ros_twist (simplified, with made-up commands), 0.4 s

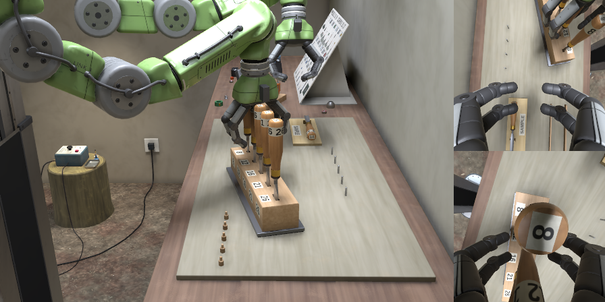R 455 91 122, 0 6 -100, 90 44 3, 60, tips 18 -38 139, 18 38 139, -18 38 139, -18 -38 139. L 547 271 200, 1 -34 -94, -100 -3 0, 35, tips 18 25 131, 18 -25 131, -18 -25 131, -18 26 131. Base. Camera 472 -992 535, -7 92 -38, 100 6 -3

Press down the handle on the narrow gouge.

right_twist: {linear: {x: -0.016, y: -0.005, z: -0.023}, angular: {x: -0.02, y: 0.06, z: 0.00}}
right_gripper: {position: 0.060}
right_thumb: {thumb_x: 0.000, thumb_y: 0.000, thumb_z: 0.000}
right_index: {index_x: 0.000, index_y: 0.000, index_z: 0.000}
right_middle: {middle_x: 0.000, middle_y: 0.000, middle_z: 0.000}
right_ring: {ring_x: 0.000, ring_y: 0.000, ring_z: 0.000}
left_twist: {linear: {x: -0.001, y: 0.000, z: 0.001}, angular: {x: 0.00, y: 0.00, z: 0.00}}
left_gripper: {position: 0.034}
left_thumb: {thumb_x: 0.000, thumb_y: 0.000, thumb_z: 0.000}
left_index: {index_x: 0.000, index_y: 0.000, index_z: 0.000}
left_middle: {middle_x: 0.000, middle_y: 0.000, middle_z: 0.000}
left_ring: {ring_x: 0.000, ring_y: 0.000, ring_z: 0.000}
cmd_vel: {linear: {x: 0.000, y: 0.000}, angular: {z: 0.000}}
